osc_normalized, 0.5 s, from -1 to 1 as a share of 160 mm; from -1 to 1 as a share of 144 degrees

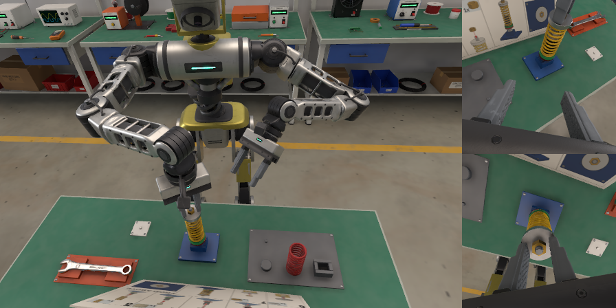R 515 -22 193, 0 0 -100, 42 -91 0, 27. L 410 114 193, 51 -52 -69, -72 -70 0, 62. Base. Camera 917 106 740, -74 -3 -67, 0 100 -5

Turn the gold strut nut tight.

[-0.001, -0.001, -0.002, 0.001, 0.000, 0.417, 0.51, 0.000, 0.000, 0.000, 0.000, 0.000, 0.000, -0.12, 0.000, 0.000, 0.000]
